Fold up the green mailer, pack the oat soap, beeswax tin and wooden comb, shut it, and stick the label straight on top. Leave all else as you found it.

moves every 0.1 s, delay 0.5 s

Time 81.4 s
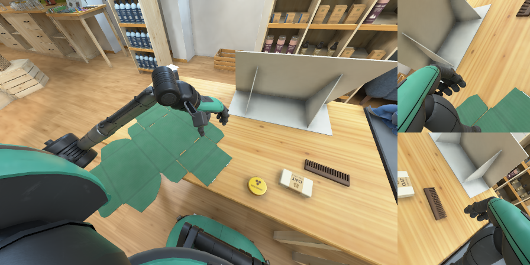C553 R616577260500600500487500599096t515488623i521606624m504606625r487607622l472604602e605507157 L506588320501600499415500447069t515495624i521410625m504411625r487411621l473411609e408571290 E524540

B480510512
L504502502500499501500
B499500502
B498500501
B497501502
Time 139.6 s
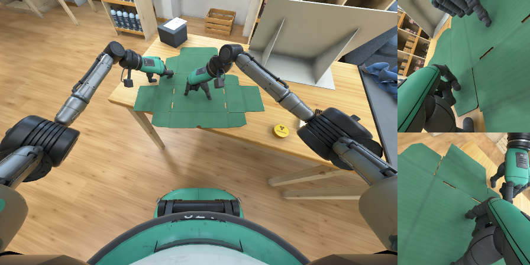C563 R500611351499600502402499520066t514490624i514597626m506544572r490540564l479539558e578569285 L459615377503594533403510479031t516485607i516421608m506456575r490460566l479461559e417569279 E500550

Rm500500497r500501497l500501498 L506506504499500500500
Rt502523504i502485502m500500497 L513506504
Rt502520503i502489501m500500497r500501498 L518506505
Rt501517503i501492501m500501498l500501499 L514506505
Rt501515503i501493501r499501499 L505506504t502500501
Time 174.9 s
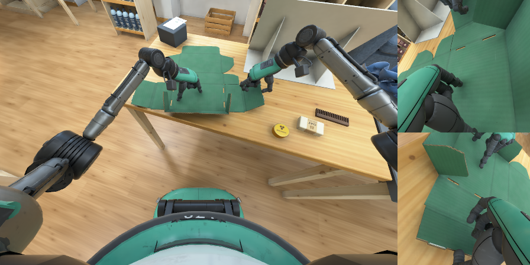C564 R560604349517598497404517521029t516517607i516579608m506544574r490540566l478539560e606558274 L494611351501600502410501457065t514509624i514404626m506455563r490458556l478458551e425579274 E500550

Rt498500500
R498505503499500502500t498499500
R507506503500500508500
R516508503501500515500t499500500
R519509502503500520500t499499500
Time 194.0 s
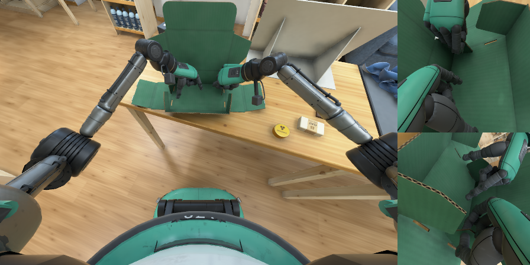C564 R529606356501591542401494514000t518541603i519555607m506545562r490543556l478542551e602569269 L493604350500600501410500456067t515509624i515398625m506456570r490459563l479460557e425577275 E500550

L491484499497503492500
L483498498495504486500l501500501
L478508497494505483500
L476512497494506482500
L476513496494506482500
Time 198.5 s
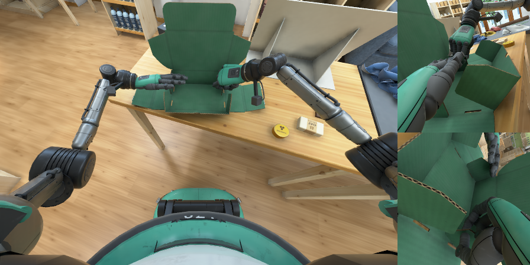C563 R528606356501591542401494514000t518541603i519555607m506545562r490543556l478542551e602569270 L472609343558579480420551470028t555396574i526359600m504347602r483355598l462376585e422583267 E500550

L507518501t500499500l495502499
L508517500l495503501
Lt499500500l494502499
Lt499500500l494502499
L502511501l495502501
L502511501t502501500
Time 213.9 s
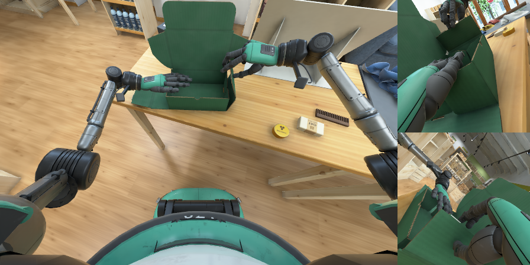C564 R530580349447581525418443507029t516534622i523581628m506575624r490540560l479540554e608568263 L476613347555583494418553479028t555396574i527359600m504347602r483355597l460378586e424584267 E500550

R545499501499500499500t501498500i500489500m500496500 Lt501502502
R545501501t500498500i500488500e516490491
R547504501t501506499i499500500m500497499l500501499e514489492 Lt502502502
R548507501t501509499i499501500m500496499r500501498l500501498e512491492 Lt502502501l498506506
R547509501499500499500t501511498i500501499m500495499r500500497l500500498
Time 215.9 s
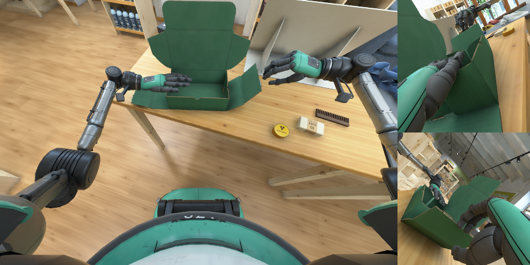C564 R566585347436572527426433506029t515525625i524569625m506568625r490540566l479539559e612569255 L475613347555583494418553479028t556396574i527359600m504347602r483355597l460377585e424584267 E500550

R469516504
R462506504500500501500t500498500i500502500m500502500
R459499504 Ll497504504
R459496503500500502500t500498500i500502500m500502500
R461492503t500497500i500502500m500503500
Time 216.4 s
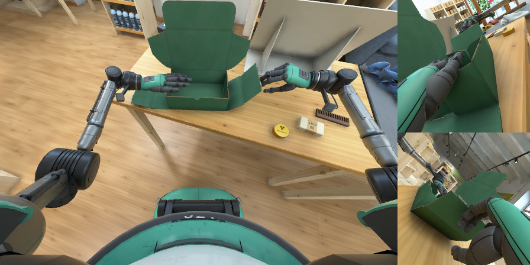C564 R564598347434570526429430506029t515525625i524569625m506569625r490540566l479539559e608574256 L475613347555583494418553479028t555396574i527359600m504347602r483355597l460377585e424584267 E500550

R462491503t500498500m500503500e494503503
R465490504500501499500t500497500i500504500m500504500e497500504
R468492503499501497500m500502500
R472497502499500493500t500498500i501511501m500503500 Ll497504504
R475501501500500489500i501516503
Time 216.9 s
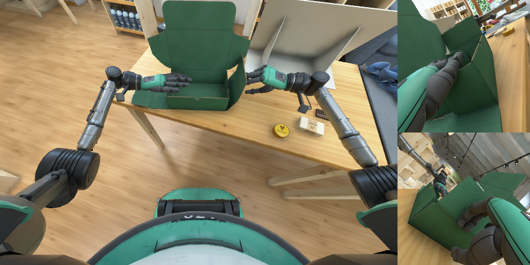C564 R546597348432569526430429505033t515523625i524571625m506571625r490540566l479539559e604577256 L475613347555583494418553479028t555396574i527359600m504347602r483355597l460377585e424584267 E500550

R480503499502502485500i501519503m500506502 Ll499504505
R484503496504504482500i502522503m500507502 Lt500502502l500504505
R487506495504504480500i502524503m500507502
R488508497502503480500i503524503m501506502 Ll501505506
R488512499500501479500i503524503 L501519498t499501502l502505506
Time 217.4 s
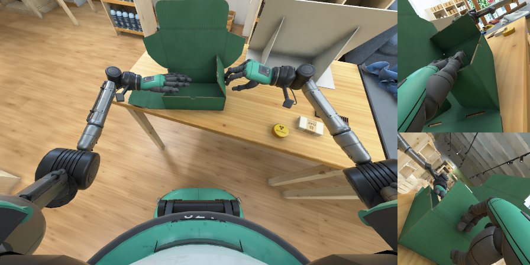C564 R532593349437573526426433506032t515519625i523563622m506570624r490540566l479539559e602577258 L475613347555583494418553479029t557397574i527359600m504347602r483355597l458377585e423584267 E500550

R488516500498500478500t500501500m501502502 Lt498500502
R488520500496500477500i504525503 Lt497499502l502505506
R489525501495500477500t500503500i503514504m500499501 Lt496499502l502505505
R491528501495500477500t501504499i502508502m500498499 L502520499t495499501
R494532501495500477500t501511498i502503502m500495498r500500498l500500499 L502520499t494499501
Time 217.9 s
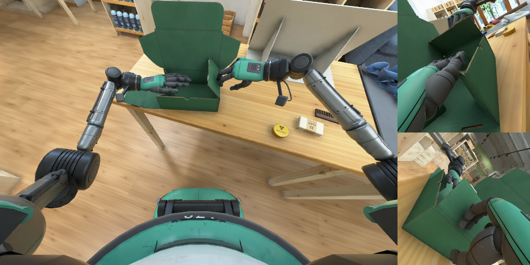C563 R529593347463586535410458508038t515519625i522568623m506576625r490540566l479539559e608571260 L475613347556583494418553479030t558398574i527359600m504347602r483355597l457377585e423584267 E500550

R499534501495500480500t502520495i502501501m500492498r500500497l500500497 Ll501503504
R503534501495500484500t502521495i502502503m501491499l501500497
R507535501495500487500t502526491i501500503m500488498r500500497 Ll500503504
R508534500495500488500t502521491i501502503m500489498r500500497l501501498 Li500498497
R509533500t499486504i503519509m501505506r500500502l500500502 Li500500499
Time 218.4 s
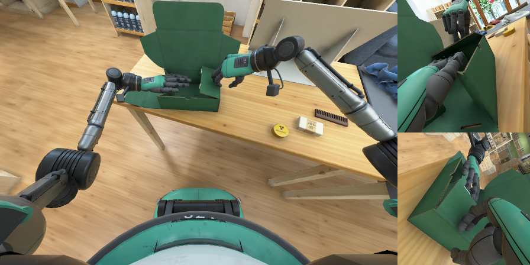C563 R526592348496594534401493509026t515524624i521559620m505571623r490540566l478539559e605564272 L475614348556583494418554478027t553395574i527359600m504347602r483355597l460379587e424584268 E500550

R501504505499500501500i503523510m501511506r500500502 L501504505499500500500 B500500500
Rt499485504i504526511l500500503 Li500500499
Ri505527509m501512505r500500502l500500502 Lt500501502i500496495l499503503
Ri505525506m501508503 Ll499503503
Ri505525504
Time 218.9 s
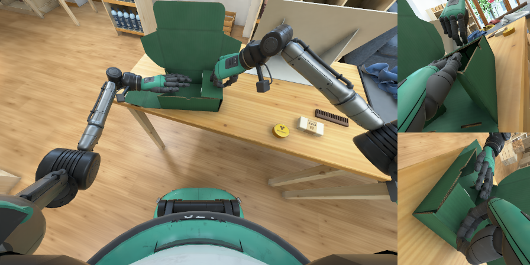C563 R526593348510594533401508509000t515542620i521550616m505557620r490540562l479540556e603562276 L475614348556583494418553479026t551395574i527359600m504347602r483355597l461377585e424584268 E500550

Rt501500500i505525504 Ll500501502
Ri504527503 L500506500t501500500l500499499
Ri504528503 Lt500500499
Ri504530503 Lt500500499l501498498
Ri504529502 Lt500500499l501499499
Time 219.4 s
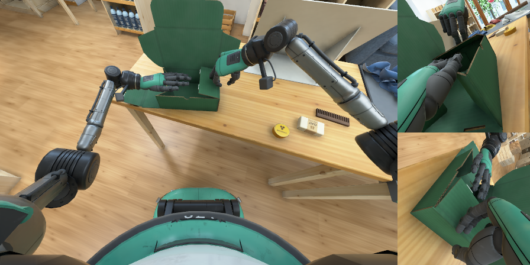C564 R526591348507594533400504509022t514526624i523559624m507567626r491540565l479539559e603562275 L475613348556583495418554479027t550396576i526360601m504347602r483355597l460380589e424584267 E500550

Ri504531502m500502500 Lt501499499l501501501
Ri503532501 Ll500503503
Ri503532501m500501500 Ll500502502
Ri503530501m499498500 Lt499500500l499500500
Ri504523500m499497499 Lt501501500
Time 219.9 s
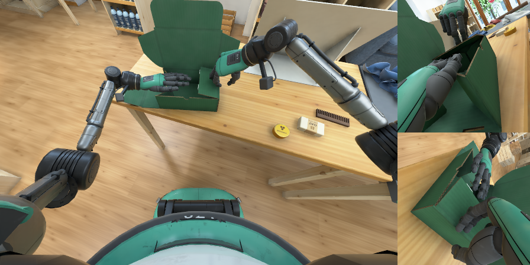C564 R526591348507594534400505508024t515526624i524561625m507569626r491540566l479539559e603562275 L475613347556583495418554479027t550395575i526360601m504347602r483355597l461377585e424584266 E500550

R500508502i502509500m500497499 Lt502501500
Ri499485500 Lt504501500l500499498
Ri497476500 Lt504501500
Ri497477499
Ll500499499
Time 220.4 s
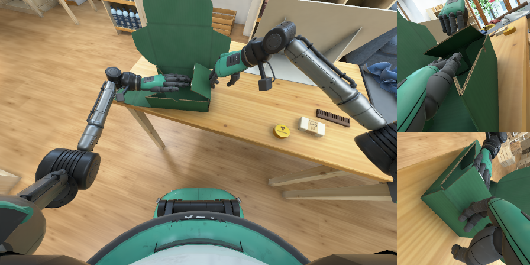C564 R525593347507594532400505508038t515526624i526590627m506570626r491540566l479539559e603562274 L475614347556583494418553478026t551394574i526360601m504347602r483355597l461379587e424584266 E500550

hold
hold
Ri500499500
hold
R505498500 L500494500
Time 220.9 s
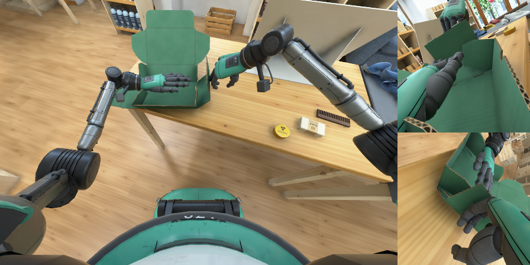C564 R526594347508594533401506509027t515526624i524569626m507568625r491540566l479539559e602562274 L475614347556583494418553478027t555396574i526359601m504347602r483355597l460378585e424584266 E500550

R513495500t500499500i500501500 L500482499
R524486500499501503500t500494500i500506500m500506500 L500472499
R532478500496501509500t500497500i500503500m500503500 L499469499
R537471501493502514500t500495500i500505500m500505500 L495469500500498504500
R539469501492503516500t500492500i500508500m500508500 L491470501500495510500
R530475501494502513500t500491500i500509500m500509500 L487470502501493514500
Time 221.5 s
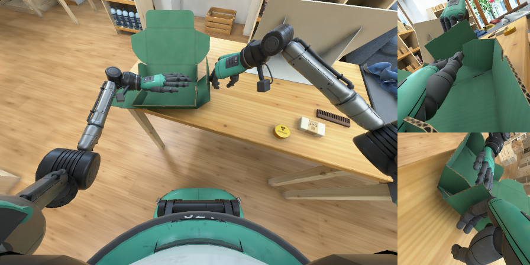C564 R527593347508594533401506509026t515527624i524567626m507568625r491540566l479539559e604562273 L475612347556583494418553478028t555396574i526359601m504347602r483355597l460377585e424584265 E500550

R515487500497501507500 L485469502501492516500
L484469503501491516500
L484470503501491516500
R500501500 L484471502500491516500
L485470502500492516500
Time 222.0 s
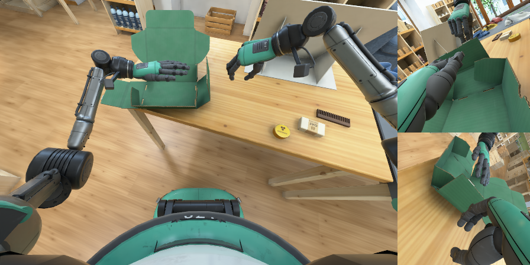C564 R541582348493596526401490512038t515521624i524574626m507574625r491540566l479539559e611558267 L473599347550586496416548476028t555396574i526359601m504347602r483355597l460377585e420582265 E500550

L488477502501494512500
L494488501501497506500
L498498500500499502500
hold
hold
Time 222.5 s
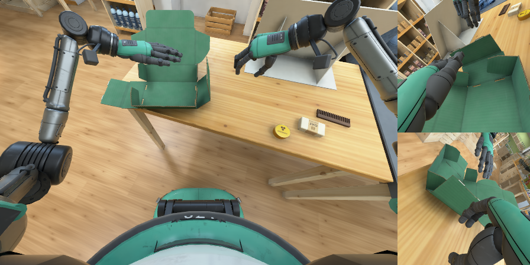C564 R545579348488597523402484513051t515514624i524580626m507580625r491540566l479539559e612557266 L464584349524597503410524463028t555396574i526359601m504347602r483355597l460377585e411575267 E500550

hold
hold
R500499499 L500499499
R500498498 L500499497
hold
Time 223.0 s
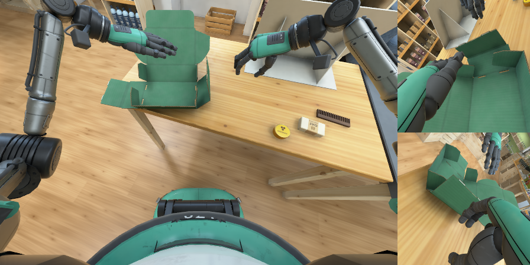C564 R545579348488597523402485513051t515514624i524580626m507580625r491540566l479539559e612557266 L461578349513599504410513458028t555396574i526359601m504347602r483355597l460377585e409571270 E500550

hold
R500500499 L501499500
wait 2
Lt503502501i500499498m500501501
Lt519519512i497507507m499519515r500509508l500502502
Lt521548530i492520516m499572521r502547523l502518514
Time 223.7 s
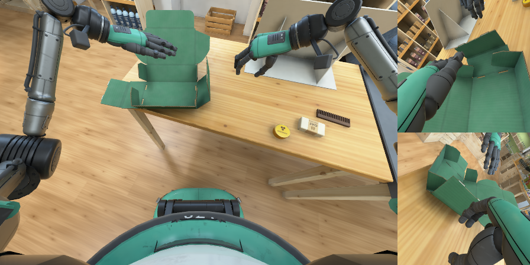C564 R545578347488597523402485513051t515514624i524580626m507580625r491540566l479539559e613557266 L461578349513599504410514458028t555396574i526359601m504347602r483355597l460377585e408571269 E500550

Lt501577545i491529519m501602489r505590506l511561515
Lt457592540i492527515m503586461r507591467l517580486
Lt445574522m503542455r506559450l514562463
Lt456545505m501509477l510526460
Lt480520497i500499500m500502493l505503483
Lm500500495r500500494l502500494
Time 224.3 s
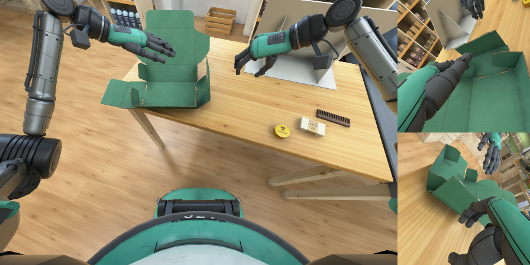C564 R545578347488597523402485513051t515514624i524580626m507580625r491540566l479539559e613557266 L461578349513599504410514458028t571412585i523368609m503371619r483368608l461381589e408571269 E500550

Lt493503499l501500497
hold
Rt500499500i500502500m500499500 Lt496500500
Rt500493501i498508501m499489495
Rt500485501i495517501m498471479
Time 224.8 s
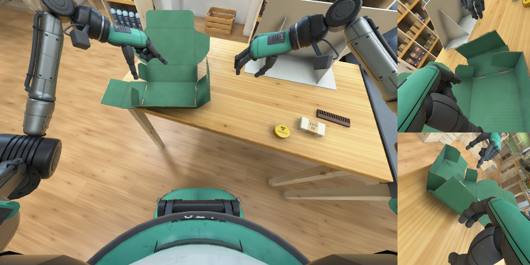C564 R545578347488597523402485513051t515514624i524580626m507580625r491540566l479539559e613557266 L461578349513599504410514458068t522510624i515396624m506457578r490461570l478461562e408571269 E500550

Rt500478499i494518499m499466460
Rt500481498i494517497m501476457
Ri496510497m501490473
hold
Rm500500495
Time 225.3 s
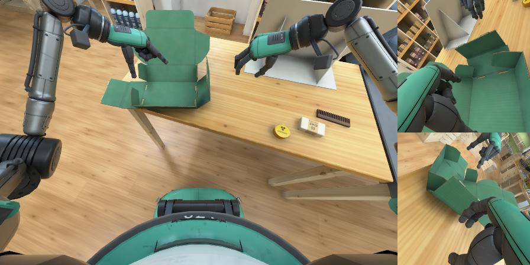C564 R545578347488597523402485513054t515510625i523585626m506574623r491540566l479539559e613557266 L461578349513599504410514458072t515513623i515394624m506456575r490460567l478461560e408571269 E500550

Rt500499500
B502499500
B509495499
L500500500 B518489499
R501502502499500500500 B525485498
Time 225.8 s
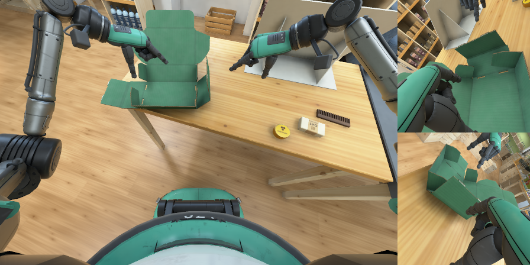C564 R545578347488597523402485513071t515489623i516606624m506543578r491540566l479539559e613557266 L461578349513599504410514458072t515512623i515394624m506456575r490460567l478461560e408571269 E500550

R502503503 B527484498
B524487498
B516491499
hold
hold
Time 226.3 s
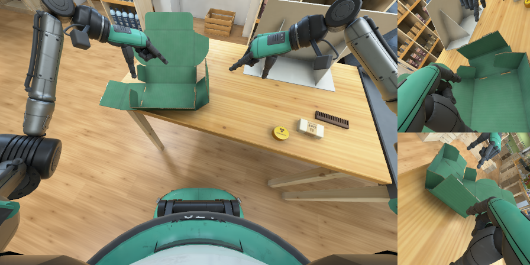C564 R545578347488596523402485513072t515488623i516606624m506544574r491540566l479539559e614557268 L461578349513599504410514458072t515512623i515394624m506456575r490460567l478461560e410571271 E500550

hold
hold
hold
R499482501t500506501i500496501 L492510488498498505500t500499500i500503501
R496466502500500499500t500509502i499493502 L483519475497496509500t500497501i500505502
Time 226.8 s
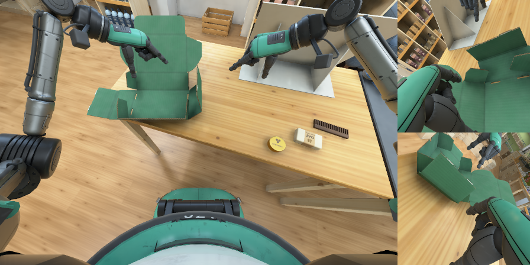C564 R545579347488597522402485513072t515488623i516606624m506544574r491540566l479539559e612557265 L461578348513599504410513458072t515512623i515394624m506456575r490460567l478461560e408571269 E500550

R487468507501501494500t500514501i500489501 L481529472497495510500i500507502
R478486512502502488500t500512501i500490501 L486534479497497507500t500496501i500502501
R470498518503503485500t500508500i500488495 L493542490498498504500
R468504521503504483500i500489489 L497546497
R466506521503504483500t500500497i500488483 L500546500500500501500
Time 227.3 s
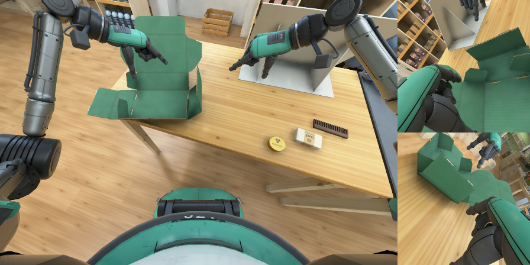C564 R544574347488597523402485513069t515490623i516603624m506544574r491540566l479539559e612555268 L459580345509600503410509456071t515512623i515396624m506456575r490460567l478461560e405572265 E500550

R465506520504504483500t500503494i501490486 L500542500
R465506521504504483500t500509487i501490493 L500532500
R468507520503503483500t501511484i501496498 L500523500
R479504513502502489500t501510487i501495500 L500511500
Rt501510493
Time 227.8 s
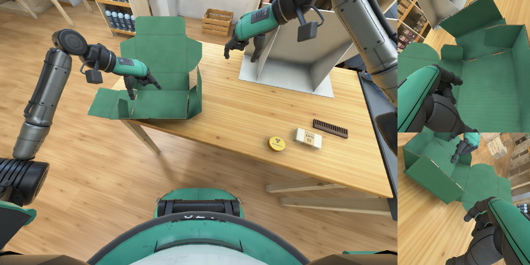C564 R534570354507596525401503516045t515504625i515586621m506544574r491540566l479539559e602552280 L454597338500600500412500452064t515507624i515401626m506456575r490460567l478461560e402576256 E500550

Rt499502502i501494498m500500499
Rt500501499i500499500m500499500
Rt500501498i500498499 Li500498499
Rt501509495i501493498m500500498r499500498l500500498
Rt500501499i499501500m500501500r499500500l500499500
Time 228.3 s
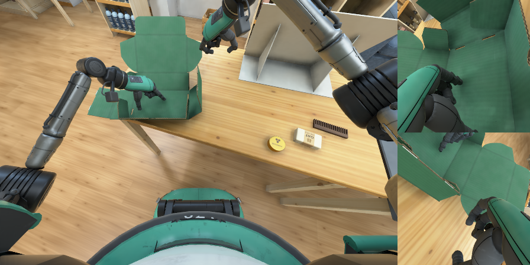C564 R520572363535590528407529522028t516516609i517574608m506544574r491540566l479539559e584546293 L454611338500600500412500453064t516508624i515400626m506456575r490460567l478461560e404579253 E500550

R500501501t500501500i499503501r500500501 Li500497499
R499501501t500498501m500500502l500500501 Li500496498
hold
hold
Lt500499501i500495498
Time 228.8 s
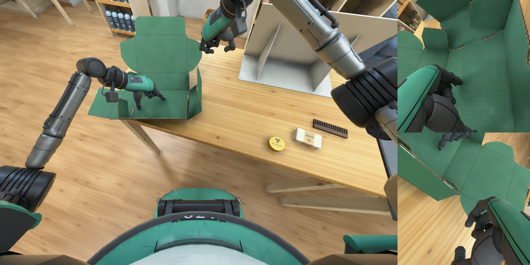C564 R520572364535589529407529523019t516522606i517568607m506543574r490540565l479539559e583547293 L454611338500600500412500453064t515508624i515401626m506456575r490460567l478461560e404579253 E500550

hold
Li500495497
Li500496498
Lt500494502i500503501m500500499r500500499l501500499
Lt500490502i500508502m500500497r500500497l501500497
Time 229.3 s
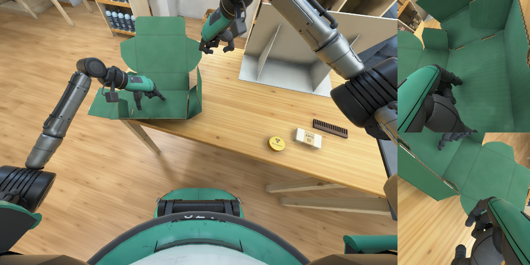C564 R520573364535589529407529523019t517523606i517571608m506544575r490540566l478539559e583547293 L454611338500600500412500453064t515508624i515401626m506456575r490460567l478461560e404579253 E500550

L503503500
L509503502t500489502i500509502m500500497r500500497
L516503503t500490502i500509501m500500497r500500497l501499497
L524504504t501491502i501506501m500500497r500500497
L529505505m500500497r500500497
L531505505t500499500i501494500m500500497r500500497l500500498
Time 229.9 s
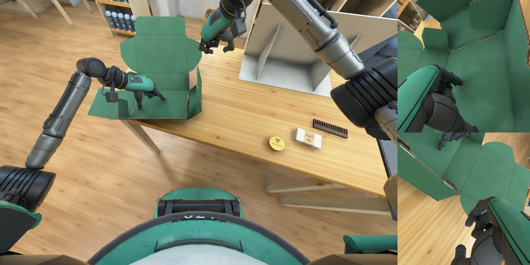C564 R520573364535589529407529523019t517523606i517571608m506544575r490540566l478539559e583547293 L454611339500600500412500453060t515505625i515403626m506456572r490460564l479461557e404579253 E500550

L531505505t500503499i501490499m500500497l500500498
L532504505t500505499i500489499m500500497r500499498l500499498
L531503505t501504499i501491498m500499499r500498500l500499500
L530502505m500500501
L530502505499499500500t501498500i501497499l500500502
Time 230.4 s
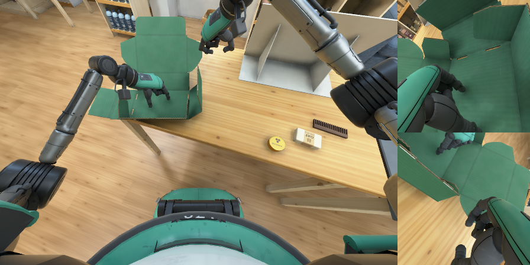C564 R520573364535589529407529523019t517523606i517571608m506544575r490540566l478539559e583547293 L465611341500600501412501452045t515497627i514416628m506456568r490460560l479460554e409581258 E500550

L530502506t501497501l500500501
L530502506t500498501
L531503506t501500500i500493498
L527503505t500498500i500494499m500500501r500500501l500500501
L522503504t500493501i500499500m500499500r499500500l501500500
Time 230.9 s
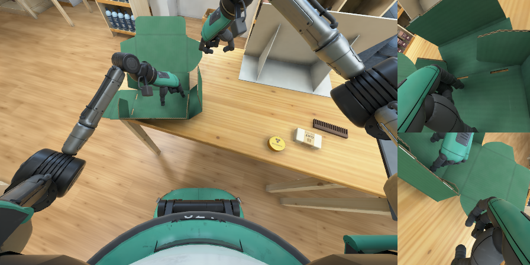C564 R520573364535589529407529523019t517523606i517571608m506544575r490540566l478539559e583547293 L478611344500600500412500453056t515504625i515409628m506456566r490459559l479459553e416582263 E500550

L514503502t500492501i501501500m500499498r499499498l500500498
Lt500495501i501501500m500500497
Lt501498500i501497499m500500497
Lt501501500i501495499m500500499
Lt501503500i501493499m500500501r500500501l501500501
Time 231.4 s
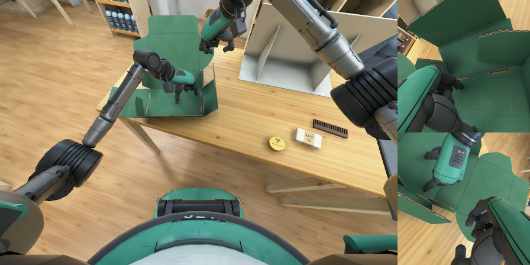C564 R520573364535589529407529523019t517523606i517571608m506544575r490540566l478539559e583547293 L493611347500600500412500452055t515502625i514409628m506456567r490459560l479459554e426582270 E500550

L501502499t501504499i501493499m500500503r500501502l501500502
L499493499t501504499i500495499m500501504r500501503l501501503
L495484498t501504499i500497499m500501504r500501503l500501503
L481485495i500498499m500500504r500501503
R499500499 L465494490t500503499i500497499m500500506r500501505l500501504
